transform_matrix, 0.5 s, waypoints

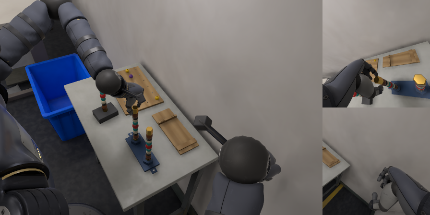R 478 -392 385, 0 0 -100, 100 0 0, 21, tips 16 22 106, 17 73 107, 6 44 74, -10 40 66, -22 39 59. L 474 44 224, -1 -1 -100, -94 -35 1, 18, tips 15 -23 124, 15 -70 126, 6 -43 74, -10 -40 66, -21 -39 59. Base. Camera 143 -465 895, 45 50 -74, 78 -62 6
right matrix: 0.000 1.000 0.001 0.478 1.000 0.000 0.003 -0.392 0.003 0.001 -1.000 0.385; gripper: 0.021; thumb: 0.016 0.022 0.106; index: 0.017 0.073 0.107; middle: 0.006 0.044 0.074; ring: -0.010 0.040 0.066; little: -0.022 0.039 0.059
left matrix: 0.346 -0.938 -0.011 0.474 -0.938 -0.345 -0.008 0.044 0.004 0.014 -1.000 0.224; gripper: 0.018; thumb: 0.015 -0.023 0.124; index: 0.015 -0.070 0.126; middle: 0.006 -0.043 0.074; ring: -0.010 -0.040 0.066; little: -0.021 -0.039 0.059
base: 0.000 0.000 0.000

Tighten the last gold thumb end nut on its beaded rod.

right matrix: 0.000 1.000 0.001 0.478 1.000 0.000 0.003 -0.391 0.003 0.001 -1.000 0.385; thumb: 0.016 0.023 0.106; middle: 0.006 0.044 0.073; ring: -0.010 0.040 0.065; little: -0.021 0.039 0.059
left matrix: 0.800 -0.600 -0.015 0.473 -0.600 -0.800 0.003 0.043 -0.013 0.007 -1.000 0.223; gripper: 0.019; thumb: 0.016 -0.023 0.125; middle: 0.006 -0.043 0.073
base: -0.001 0.000 0.000
